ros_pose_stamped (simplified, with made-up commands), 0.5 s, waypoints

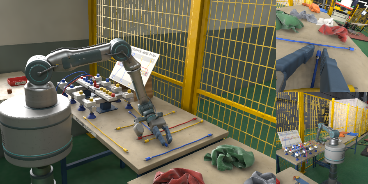R 574 -325 871, -4 -92 -40, -100 4 -1, 24. Base. Camera -146 -1365 1599, 44 83 -34, 89 -46 4
pose: {position: {x: 0.5735, y: -0.3254, z: 0.8709}, orientation: {x: 0.577, y: -0.605, z: 0.381, w: 0.393}}
gripper: {position: 0.0243}
base: {forward: 0.0000, left: 0.0000, turn_left: 0.000}

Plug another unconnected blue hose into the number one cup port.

pose: {position: {x: 0.5737, y: -0.3256, z: 0.8670}, orientation: {x: 0.579, y: -0.604, z: 0.381, w: 0.393}}
base: {forward: 0.0001, left: 0.0000, turn_left: 0.000}
